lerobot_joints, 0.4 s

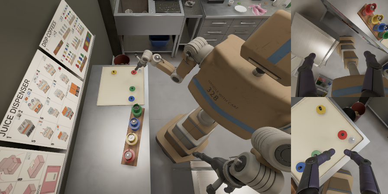R joints -4 5 73 104 -14 -82 113, 122 -677 170, 7 -41 -91, -99 -16 0, 22, tips 0 -20 146, 0 19 146. L joints 143 6 -121 85 -73 55 -108, 383 142 559, 0 0 -100, 0 -100 0, 126, tips 0 75 146, 0 -74 147. Torso joints 708. Base. Camera 567 -12 1134, -29 -36 -89, -79 62 0
{"right_j1.pos": -4.1, "right_j2.pos": 4.9, "right_j3.pos": 73.4, "right_j4.pos": 103.9, "right_j5.pos": -13.9, "right_j6.pos": -82.5, "right_j7.pos": 112.5, "right_grip.pos": 18, "right_thumb_x.pos": 0.0, "right_thumb_y.pos": -19.8, "right_thumb_z.pos": 145.8, "right_index_x.pos": 0.0, "right_index_y.pos": 19.1, "right_index_z.pos": 146.4, "left_j1.pos": 143.3, "left_j2.pos": 6.1, "left_j3.pos": -121.5, "left_j4.pos": 85.1, "left_j5.pos": -72.8, "left_j6.pos": 54.6, "left_j7.pos": -107.8, "left_grip.pos": 100, "left_thumb_x.pos": 0.0, "left_thumb_y.pos": 74.6, "left_thumb_z.pos": 146.0, "left_index_x.pos": 0.0, "left_index_y.pos": -74.0, "left_index_z.pos": 146.6, "t1.pos": 708.0, "forward.pos": 0.0, "left.pos": 0.0, "turn_left.pos": 0.0}

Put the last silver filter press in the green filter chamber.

{"right_j1.pos": -8.4, "right_j2.pos": 14.1, "right_j3.pos": 74.9, "right_j4.pos": 82.2, "right_j5.pos": -12.6, "right_j6.pos": -68.9, "right_j7.pos": 119.7, "right_grip.pos": 18, "right_thumb_x.pos": 0.0, "right_thumb_y.pos": -19.8, "right_thumb_z.pos": 145.8, "right_index_x.pos": 0.0, "right_index_y.pos": 19.2, "right_index_z.pos": 146.3, "left_j1.pos": 143.3, "left_j2.pos": 6.1, "left_j3.pos": -121.6, "left_j4.pos": 85.1, "left_j5.pos": -72.8, "left_j6.pos": 54.6, "left_j7.pos": -107.9, "left_grip.pos": 100, "left_thumb_x.pos": 0.0, "left_thumb_y.pos": 74.6, "left_thumb_z.pos": 146.0, "left_index_x.pos": 0.0, "left_index_y.pos": -74.0, "left_index_z.pos": 146.6, "t1.pos": 707.9, "forward.pos": 0.0, "left.pos": 0.1, "turn_left.pos": 0.0}
